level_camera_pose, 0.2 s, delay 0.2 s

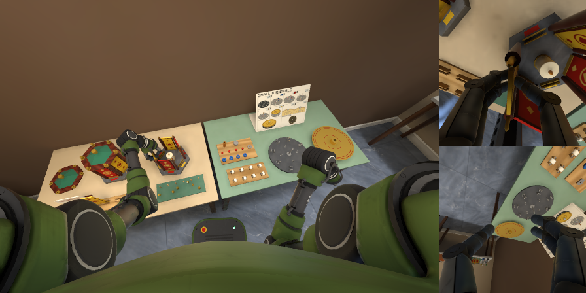R 437 663 239, 28 91 32, -75 0 66, 61, tips 0 -40 145, 12 38 147, -12 38 147. L -403 867 423, -7 99 -8, 83 10 55, 1, tips 0 9 145, 12 -9 146, -12 -8 147. Base. Head -3 60. Camera 1823, 0 87 50, 100 0 0
R609666310528591532425500566061t500500500i500500500m500500500 L399717356493599492583510555001t500500500i500500500m500500500 B500500500 E500500

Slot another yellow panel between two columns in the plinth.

Rt500499500 L399719356493599492583510555000t500494498i500504498m500505497
